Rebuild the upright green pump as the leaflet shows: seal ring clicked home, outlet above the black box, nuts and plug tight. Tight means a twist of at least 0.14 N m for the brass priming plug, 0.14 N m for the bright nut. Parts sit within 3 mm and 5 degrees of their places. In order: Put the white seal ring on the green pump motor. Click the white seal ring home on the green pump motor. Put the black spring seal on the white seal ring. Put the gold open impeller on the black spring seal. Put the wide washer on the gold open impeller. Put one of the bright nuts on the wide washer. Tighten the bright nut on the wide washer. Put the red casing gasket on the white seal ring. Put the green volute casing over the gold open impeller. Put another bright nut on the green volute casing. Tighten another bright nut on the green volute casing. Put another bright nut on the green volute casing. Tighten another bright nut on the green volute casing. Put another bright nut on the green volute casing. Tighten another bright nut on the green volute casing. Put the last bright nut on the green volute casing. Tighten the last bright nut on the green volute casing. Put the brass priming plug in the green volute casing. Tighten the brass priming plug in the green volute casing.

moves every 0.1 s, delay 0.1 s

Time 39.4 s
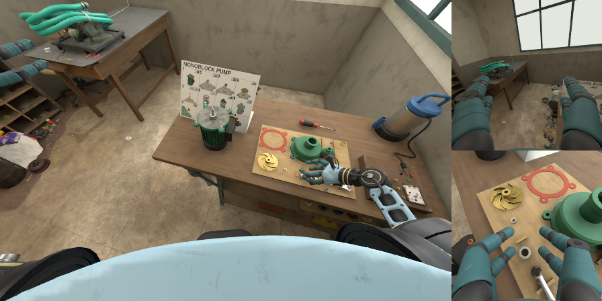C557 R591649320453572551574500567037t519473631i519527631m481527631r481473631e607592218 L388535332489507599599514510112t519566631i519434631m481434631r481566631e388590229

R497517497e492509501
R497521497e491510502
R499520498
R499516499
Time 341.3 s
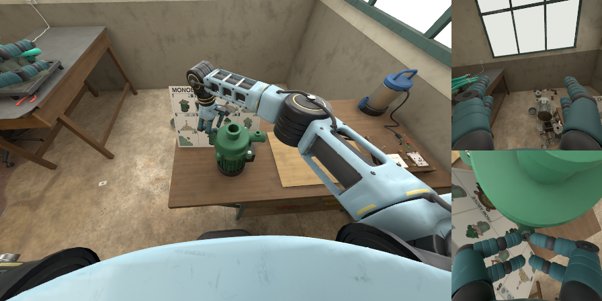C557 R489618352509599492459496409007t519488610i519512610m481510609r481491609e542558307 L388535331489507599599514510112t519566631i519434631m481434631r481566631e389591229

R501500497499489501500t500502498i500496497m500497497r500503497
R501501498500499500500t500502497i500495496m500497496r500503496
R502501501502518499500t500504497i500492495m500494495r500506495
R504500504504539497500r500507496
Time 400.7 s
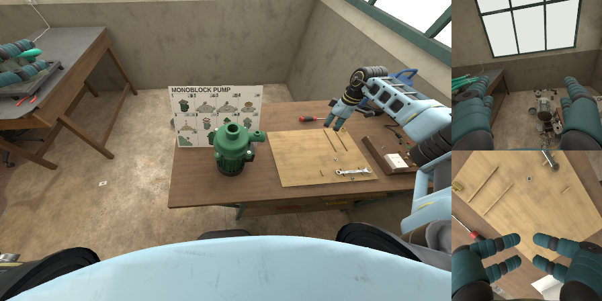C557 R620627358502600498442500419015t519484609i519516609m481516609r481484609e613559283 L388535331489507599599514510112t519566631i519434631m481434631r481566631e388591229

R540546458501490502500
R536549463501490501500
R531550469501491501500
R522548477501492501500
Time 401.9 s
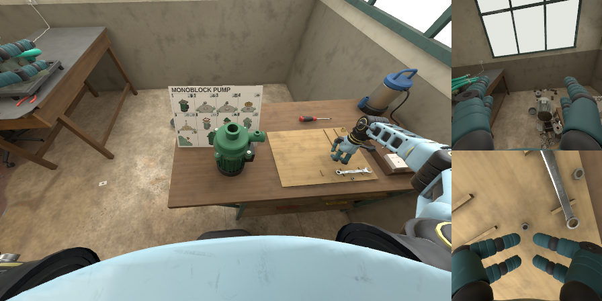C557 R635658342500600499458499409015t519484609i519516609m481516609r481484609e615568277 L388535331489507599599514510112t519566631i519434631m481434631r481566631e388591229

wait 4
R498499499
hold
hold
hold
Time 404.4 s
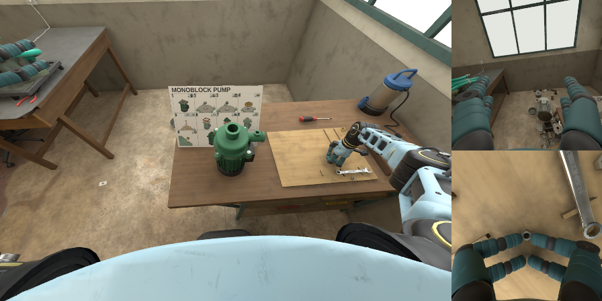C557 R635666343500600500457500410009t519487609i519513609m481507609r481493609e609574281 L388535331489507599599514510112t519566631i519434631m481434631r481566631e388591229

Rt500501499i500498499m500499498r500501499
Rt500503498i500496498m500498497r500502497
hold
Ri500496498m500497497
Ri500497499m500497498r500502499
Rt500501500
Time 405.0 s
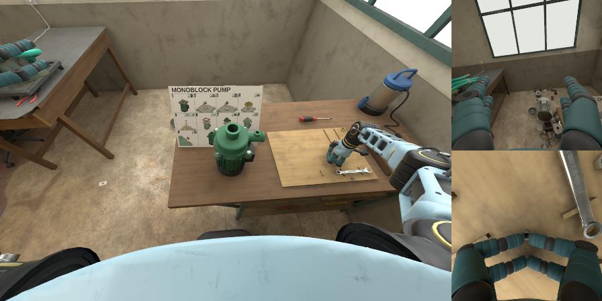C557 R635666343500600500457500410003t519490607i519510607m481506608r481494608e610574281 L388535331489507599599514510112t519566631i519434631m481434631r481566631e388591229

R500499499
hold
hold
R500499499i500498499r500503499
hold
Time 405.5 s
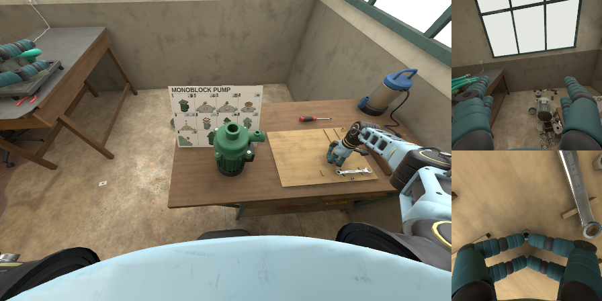C557 R635666343500600500457500410003t519490608i519509608m481506608r481493608e610574281 L388535331489507599599514510112t519566631i519434631m481434631r481566631e388591229

R500498499t500502500
R500494499
R499491499m500497498r500503498
R500487499t500502499i500497499m500496498
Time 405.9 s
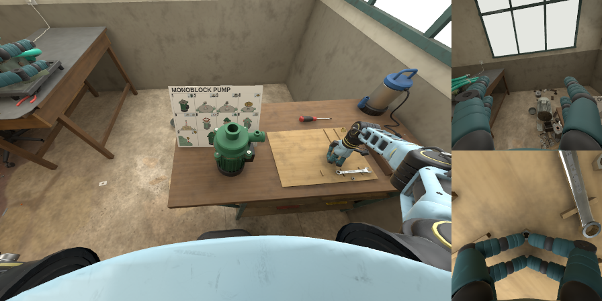C557 R635665343500600500457500410003t519490608i519510608m481506608r481494608e610573280 L388535331489507599599514510112t519566631i519434631m481434631r481566631e388591229

R500485499
R499484499i500497498
R500484499
hold
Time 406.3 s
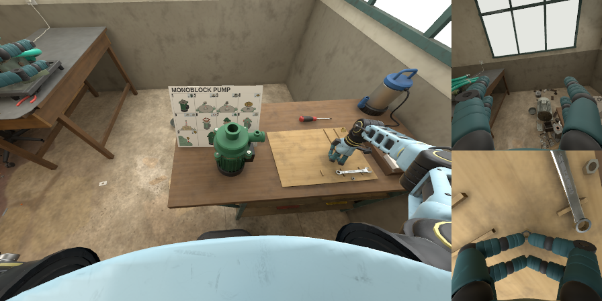C557 R635661343500600500457500410003t519490608i519510608m481506608r481494608e613570278 L388535331489507599599514510112t519566631i519434631m481434631r481566631e388591229

R500493498
R499497499
hold
hold
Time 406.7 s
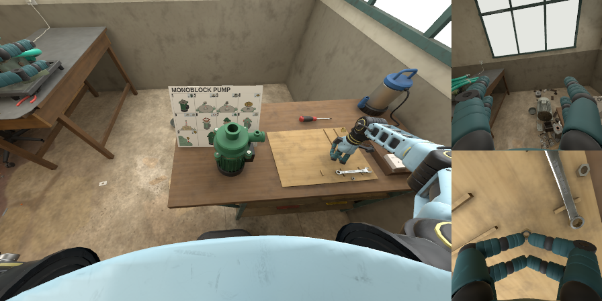C557 R635659343500600500457500410003t519490608i519510608m481506608r481494608e614569277 L388535331489507599599514510112t519566631i519434631m481434631r481566631e388591229

R500491499500498500500
R499482499500496500500
R496468501500492500500
R491456504500489500500
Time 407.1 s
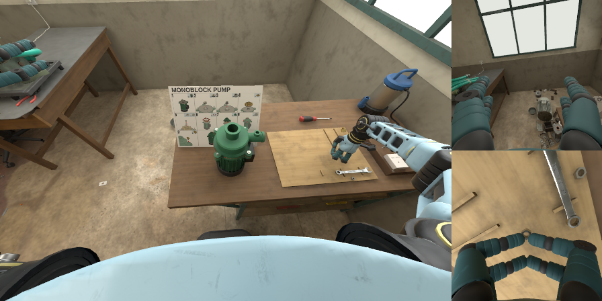C557 R635654343500600500461500408003t519490608i519510608m481506608r481494608e616567276 L388535331489507599599514510112t519566631i519434631m481434631r481566631e388591229

R483449510500486500500
R476446515500485500500
R468447520500484500500
R464449523499484500500
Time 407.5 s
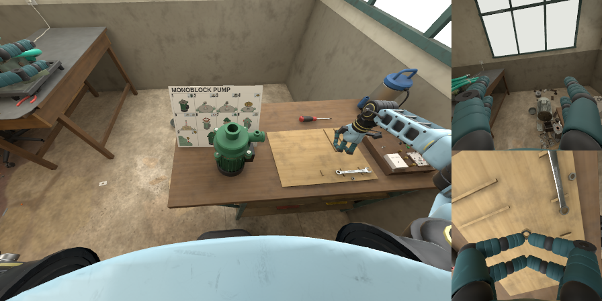C557 R628638347500600501475501403003t519490608i519509608m481506608r481494608e618561274 L388535331489507599599514510112t519566631i519434631m481434631r481566631e388591229

R461451525499484500500
R459453526499485500500
R458454526500485500500
R456455525500485500500
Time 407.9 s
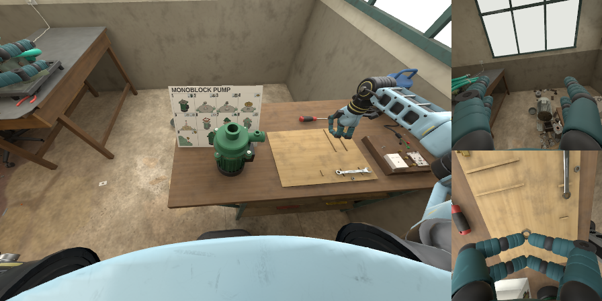C557 R618625355500600500490500400003t519490608i519509608m481506608r481494608e617558278 L388535331489507599599514510112t519566631i519434631m481434631r481566631e388591229

R454456521500484500500
R452457516500483500500
R449460509500483500500
R446462502500483500500
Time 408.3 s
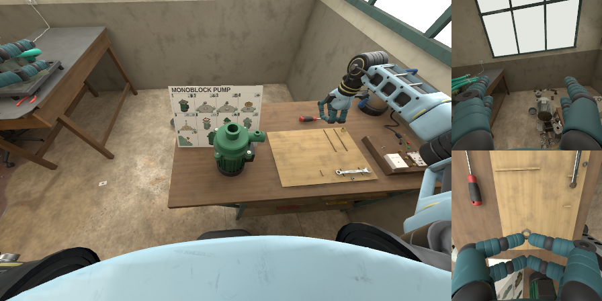C557 R603612361500600500508500400003t519490608i519509608m481506608r481494608e612556284 L388535331489507599599514510112t519566631i519434631m481434631r481566631e388591229

R444466493500483501500
R443470486500483501500
R443475478499484501500e498492503
R443478473499484500500
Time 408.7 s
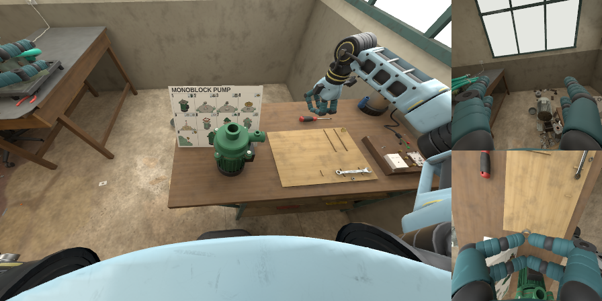C557 R586601360500600501526501403003t519490608i519509608m481506608r481494608e610553287 L388535331489507599599514510112t519566631i519434631m481434631r481566631e388591229

R443480470499484500500
R443482468499484501500
R443483467499485501500
R443484467499485501500
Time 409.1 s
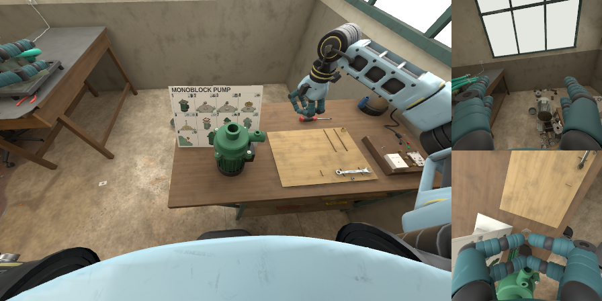C557 R565594350501600501544500410003t519490608i519510608m481506608r481494608e610551288 L388535331489507599599514510112t519566631i519434631m481434631r481566631e388591229

R442485468499485501500
R442487468499485501500
R441490469499485501500
R441492469499485501500
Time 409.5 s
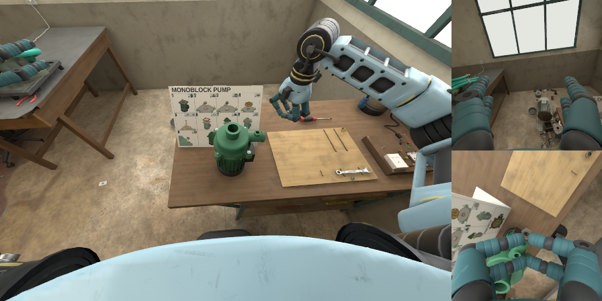C557 R547590341501600501558500419003t519490608i519510608m481506608r481494608e605550293 L388535331489507599599514510112t519566631i519434631m481434631r481566631e388591229

R440494470499485500500
R440496470499484500500
R439499471499484501500
R439500471500485501500e462498521
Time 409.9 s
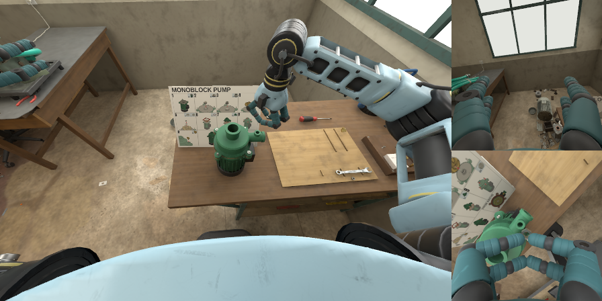C557 R528588332501600500571499430003t519490608i519510608m481506608r481494608e595550300 L388535331489507599599514510112t519566631i519434631m481434631r481566631e388591229

R439501472500485501500e459496520
R440503472500485501500e454496519
R441508472500485501500e453502516
R443513473500485501500
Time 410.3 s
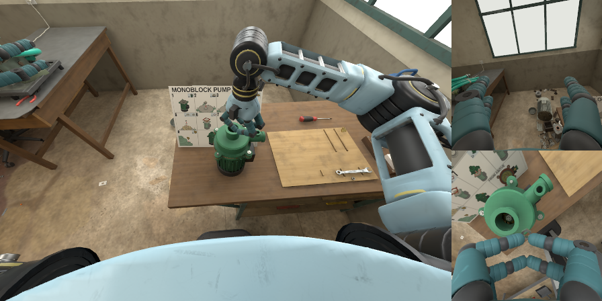C557 R509589324501600500582499442003t519490608i519510608m481506608r481494608e581549307 L388535331489507599599514510112t519566631i519434631m481434631r481566631e388590229

R449524476500487501500
R458534480500489501500
R472540486500493501500
R484541491
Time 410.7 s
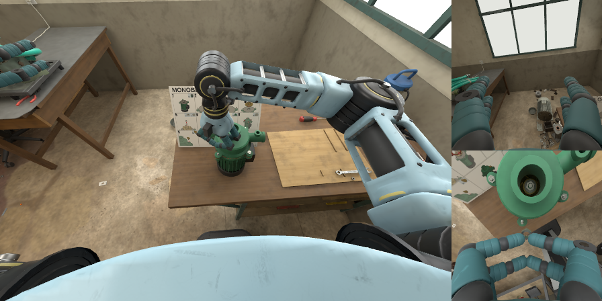C557 R494598318501600500588499453003t519490608i519509608m481506608r481494608e569553309 L388535331489507599599514510112t519566631i519434631m481434631r481566631e389591229

R494536496500498501500
R499528498
R501517499
hold
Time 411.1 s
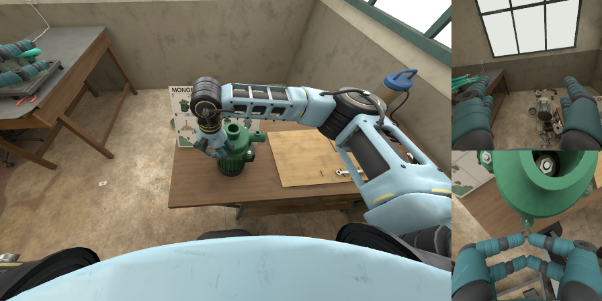C557 R492608317501600500589499455003t519490608i519509608m481506608r481494608e568558309 L388535331489507599599514510112t519566631i519434631m481434631r481566631e389591229

R501503499
R501501499
hold
hold
Rt500503498i500497499
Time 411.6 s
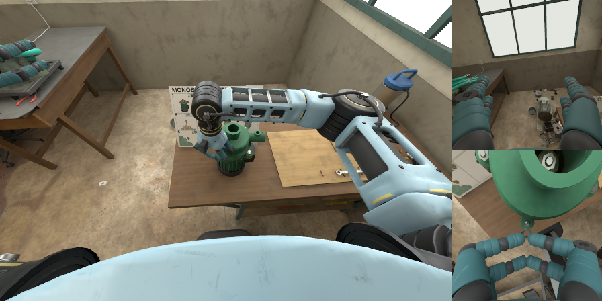C557 R492609317500600500589500455003t519490608i519509608m481506608r481494608e568558309 L388535331489507599599514510112t519566631i519434631m481434631r481566631e389591229

hold
R502500499
hold
hold
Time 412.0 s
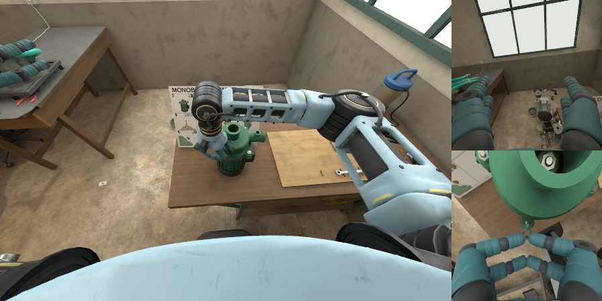C557 R492609317500600500589500455003t519491608i519510609m481506608r481494608e568558309 L388535331489507599599514510112t519566631i519434631m481434631r481566631e389591229

hold
hold
hold
hold
Ri500495497r500504498
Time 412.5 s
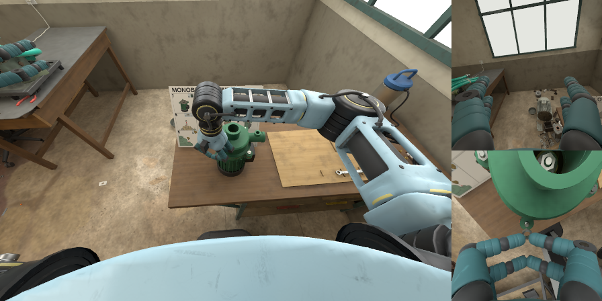C557 R492609317500600500589500455003t519491608i519510609m481506608r481494608e568558309 L388535331489507599599514510112t519566631i519434631m481434631r481566631e389591229

hold
R502500499
R502503499502500495500
R501508499504501491500
R500512499505501489500
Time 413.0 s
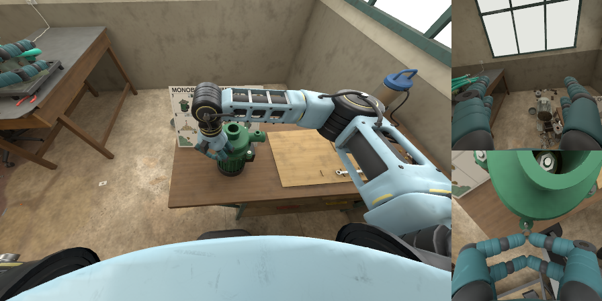C557 R492610317504600501589497455003t519491608i519510610m481506609r481494608e566558309 L388535331489507599599514510112t519566631i519434631m481434631r481566631e389591229

R500514499504500491500
R501513499
R502512499
R502509499t500501500i500495496
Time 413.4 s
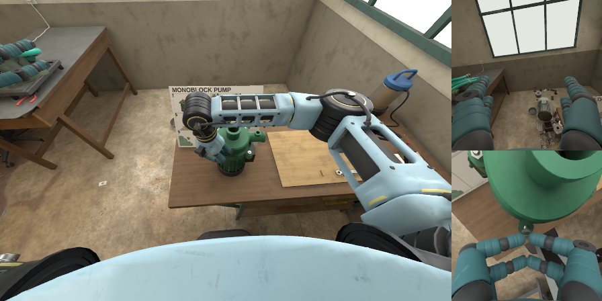C557 R493615317512599504589491454003t519491608i519510610m481506609r481494608e563558309 L388535331489507599599514510112t519566631i519434631m481434631r481566631e389591229

R502506499
R501504499
R501503499
R501503499
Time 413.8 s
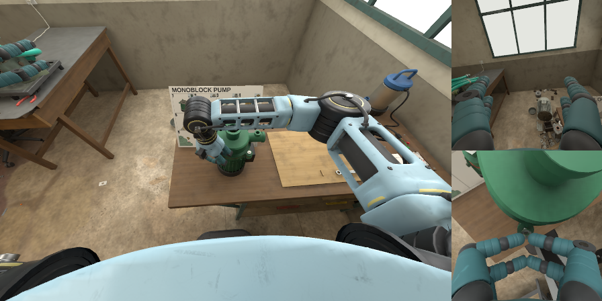C557 R493617317512599505589491454003t519490609i519509609m481506609r481494608e562559309 L388535331489507599599514510112t519566631i519434631m481434631r481566631e389591229

R501502499
R501502499
R501502499
R501502499
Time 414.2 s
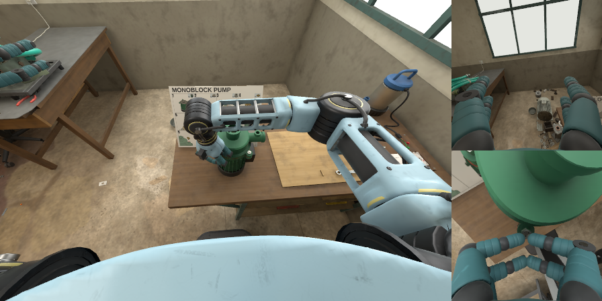C557 R493617317512599505589491454001t519490609i519508607m481506609r481494608e562559309 L388535331489507599599514510112t519566631i519434631m481434631r481566631e389591229

R501502498t500502499i500499500m500496498
Rt500502499
R502501498m500495498
hold
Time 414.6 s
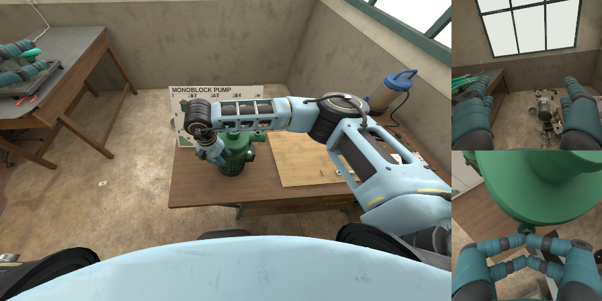C557 R493618317512599505589491455000t519491608i519506607m481506609r481494609e563560309 L388535331489507599599514510112t519566631i519434631m481434631r481566631e389591229

hold
Rm500496497
Rt500499500i500502501m500500498r500500499
R503500498500494500500t500497501i500505502m500505499r500496500
R504500498501488501500t500497501i500506502m500506500r500494500
R505500499501483502500t500497501i500506502
R505500500501481502500t500498501i500505502
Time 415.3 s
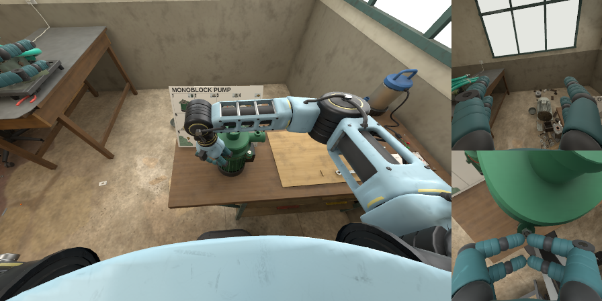C557 R493618317511599506592492461004t519489609i519509607m481510609r481490609e564559309 L388535331489507599599514510112t519566631i519434631m481434631r481566631e389591229

R504499500501483501500i500503502r500499500
R503499499501486501500i500501501
hold
R502499498500495500500i500499500
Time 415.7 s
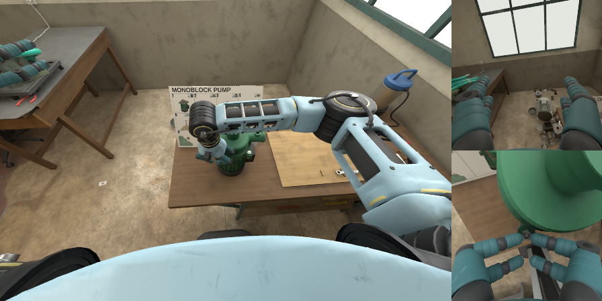C557 R494618317509599509597494478009t519487609i519513609m481512609r481488609e566559309 L388535331489507599599514510112t519566631i519434631m481434631r481566631e389591229

hold
Rt500501500
R501500500
hold
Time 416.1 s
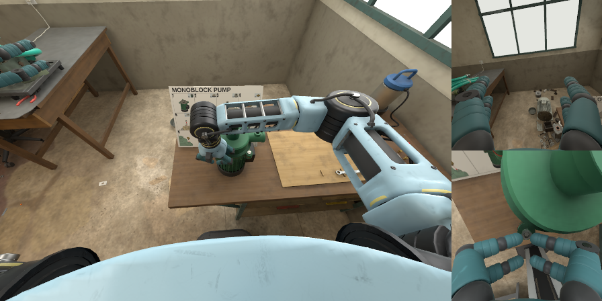C557 R494618317509599509598493481008t519488609i519512609m481512609r481488609e566558309 L388535331489507599599514510112t519566631i519434631m481434631r481566631e389591229

R501500499
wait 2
Rt500505500i500495500m500495500r500505500
R501499499500501501500
Rt500500499i500495500m500495500r500505500
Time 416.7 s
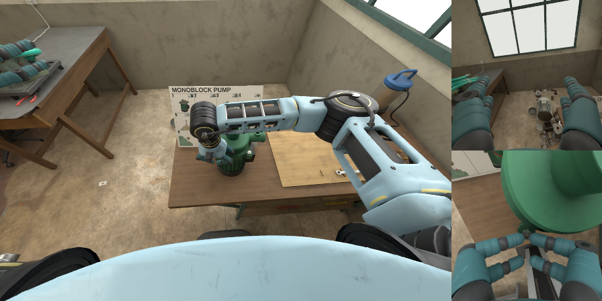C557 R494618317508599509598493481004t519490610i519511610m481509609r481491609e566558309 L388535331489507599599514510112t519566631i519434631m481434631r481566631e389591229

R501501499500503501500t500498499i500500499m500495500r500505500
R498501500502519502500t500508494i500489491m500491493r500509493
R495501502503539503500t500514489i500481482m500483483r500516484
R493500504504554505500t500518483i500476473m500479473r500521474
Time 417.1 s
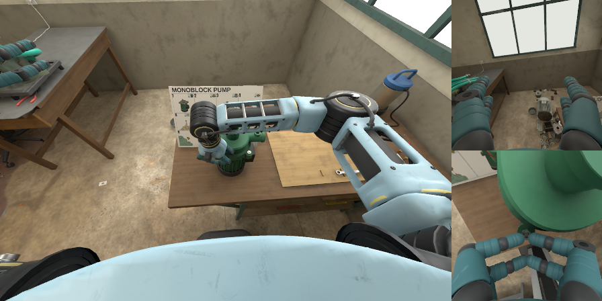C557 R493618317508599509593496465003t519490609i519510610m481505608r481495608e565559309 L388535331489507599599514510112t519566631i519434631m481434631r481566631e389591229

R493500505505561506500t500517484m500480476r500520477
R494500507506564506500t500517484m500481478r500519479
R495500507505562506500t500514488i500480481m500485484r500515485
R497500506504546505500t500505497i500492495m500494496r500506496
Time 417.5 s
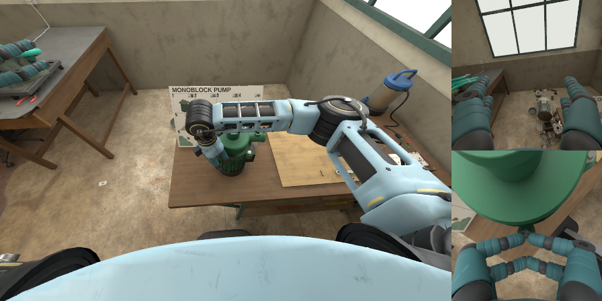C557 R491618319509599509558502419002t519490609i519509609m481504607r481495606e563561309 L388535331489507599599514510112t519566631i519434631m481434631r481566631e389591229

R499500503502524503500t500499500i500501500m500501500r500499500
R502500498500492500500t500497500i500504501m500503500r500497500
R504500494498465497500i500504500
R506500492496446495500t500499500
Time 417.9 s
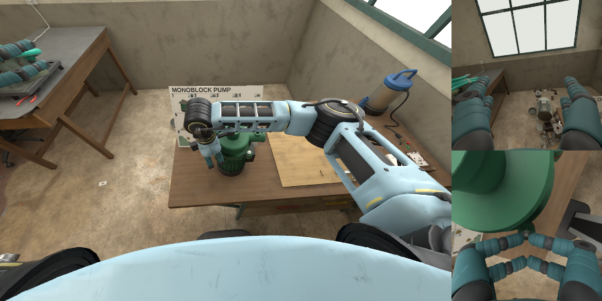C557 R490618320508599509539505408006t519489609i519511609m481507608r481493607e562563308 L388535331489507599599514510112t519566631i519434631m481434631r481566631e389591229

R508500491495438494500i500501500m500503500r500497500
R510499492495435494500m500504501r500497501
R510499494495438494500t500505500i500495500m500497502r500503502
R508499496496455496500m500496501r500503502
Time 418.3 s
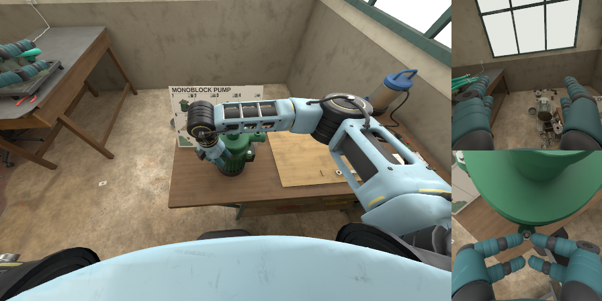C557 R493618317508599509591496459006t519489609i519512609m481510608r481491608e565559309 L388535331489507599599514510112t519566631i519434631m481434631r481566631e389591229

Rt500503500i500495500r500504501
Rt500501499i500499499m500500499r500499500
R502501499500499500500t500507494i500489491m500491492r500509492
R499501500501518502500t500513488i500481480m500483482r500517482
